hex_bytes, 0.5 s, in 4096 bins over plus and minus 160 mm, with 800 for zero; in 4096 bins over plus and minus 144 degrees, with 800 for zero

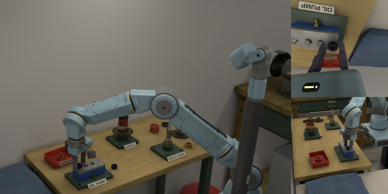R -209 945 1493, -1 100 -1, -53 -1 -85, 37. Base. Camera 1029, 2 40 92, 100 -6 0

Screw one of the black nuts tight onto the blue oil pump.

8BC7947FB8037FB4A27B9800800800
